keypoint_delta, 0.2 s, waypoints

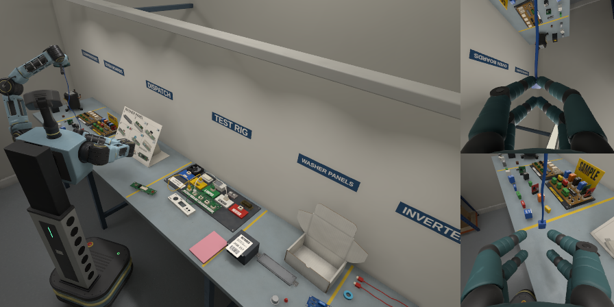R -952 1087 1664, -33 61 72, 91 0 42, 30, tips 18 -23 131, 19 23 131, -19 23 131, -19 -23 131. L -999 598 1766, -37 50 78, -90 0 -43, 0, tips 18 7 132, 19 -10 132, -19 -5 130, -19 4 130. Base. Camera 1219, 3 57 82, 100 -5 0

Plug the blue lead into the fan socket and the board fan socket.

R502508510500499501492500498i500500500m500500500r500500500 L500500500496500498504500502t500472482i500539471m500533474r500466474 B500500500
